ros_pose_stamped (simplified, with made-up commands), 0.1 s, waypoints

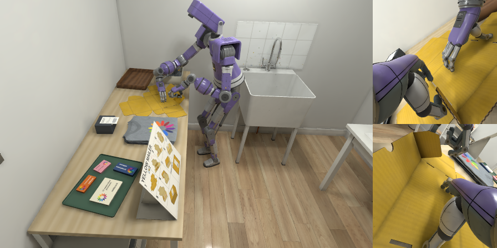R 468 -65 799, 2 0 -100, 1 100 0, 96, tips 15 -37 107, 21 130 106, 2 130 108, -13 130 105. L 399 84 865, 11 -2 -99, -98 19 -11, 23, tips 20 -21 105, 17 -74 108, 6 -44 74, -10 -40 66. Base. Camera 806 1618 1796, -25 -76 -60, -95 30 3
right_pose: {position: {x: 0.4684, y: -0.0649, z: 0.7988}, orientation: {x: 0.006, y: 1.000, z: 0.002, w: 0.012}}
right_gripper: {position: 0.0960}
right_thumb: {thumb_x: 0.0151, thumb_y: -0.0369, thumb_z: 0.1065}
right_index: {index_x: 0.0209, index_y: 0.1297, index_z: 0.1064}
right_middle: {middle_x: 0.0016, middle_y: 0.1304, middle_z: 0.1084}
right_ring: {ring_x: -0.0127, ring_y: 0.1305, ring_z: 0.1046}
left_pose: {position: {x: 0.3992, y: 0.0837, z: 0.8647}, orientation: {x: -0.636, y: 0.770, z: -0.044, w: 0.036}}
left_gripper: {position: 0.0231}
left_thumb: {thumb_x: 0.0199, thumb_y: -0.0208, thumb_z: 0.1050}
left_index: {index_x: 0.0166, index_y: -0.0740, index_z: 0.1078}
left_middle: {middle_x: 0.0060, middle_y: -0.0439, middle_z: 0.0744}
left_ring: {ring_x: -0.0104, ring_y: -0.0404, ring_z: 0.0657}
base: {forward: 0.0000, left: 0.0000, turn_left: 0.000}

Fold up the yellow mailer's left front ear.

right_pose: {position: {x: 0.4633, y: -0.0680, z: 0.7854}, orientation: {x: 0.000, y: 0.999, z: -0.036, w: 0.000}}
right_thumb: {thumb_x: 0.0121, thumb_y: -0.0359, thumb_z: 0.1065}
right_index: {index_x: 0.0208, index_y: 0.1297, index_z: 0.1064}
right_middle: {middle_x: 0.0071, middle_y: 0.1190, middle_z: 0.1165}
right_ring: {ring_x: -0.0126, ring_y: 0.1305, ring_z: 0.1045}
left_pose: {position: {x: 0.4291, y: 0.0837, z: 0.8537}, orientation: {x: -0.638, y: 0.769, z: -0.040, w: 0.035}}
left_gripper: {position: 0.0219}
left_thumb: {thumb_x: 0.0212, thumb_y: -0.0206, thumb_z: 0.1043}
left_index: {index_x: 0.0161, index_y: -0.0742, index_z: 0.1076}
left_middle: {middle_x: 0.0065, middle_y: -0.0437, middle_z: 0.0744}
left_ring: {ring_x: -0.0097, ring_y: -0.0401, ring_z: 0.0658}
base: {forward: 0.0000, left: 0.0003, turn_left: 0.001}
